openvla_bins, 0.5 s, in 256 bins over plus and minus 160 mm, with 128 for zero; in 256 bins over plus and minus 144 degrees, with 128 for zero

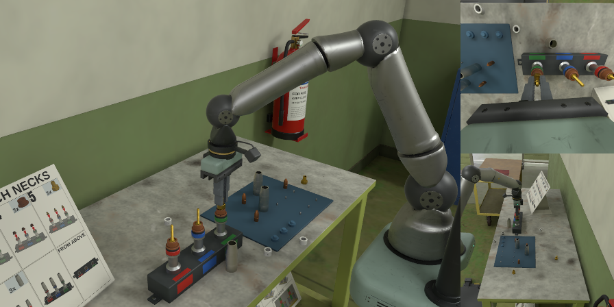R -22 110 1074, -3 91 42, -54 34 -77, 11. Base. Camera 1525, 2 -91 -42

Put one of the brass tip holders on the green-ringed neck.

128 128 128 127 175 150 1 128 128 128
